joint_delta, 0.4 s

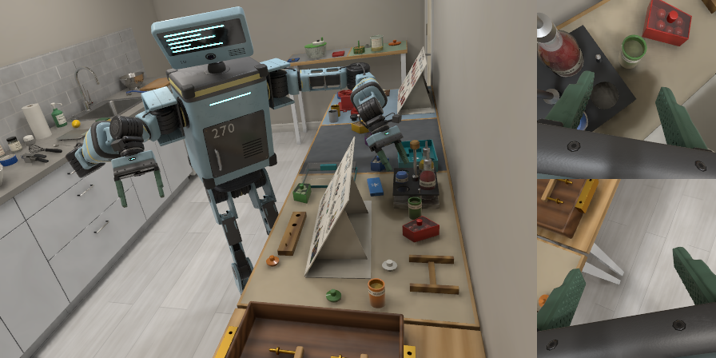R joints 83 70 -50 109 -117 86 43, 518 -438 1198, 63 -13 -77, -19 -98 1, 90. L joints 95 61 -94 97 -119 54 47, 589 376 1026, 60 1 -80, 2 -100 0, 64. Torso joints 508. Base. Camera 1569 -469 1682, -83 32 -45, 43 88 -17

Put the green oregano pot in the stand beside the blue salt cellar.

R500501500501500500500500 L436413497344516380401503 B500500500
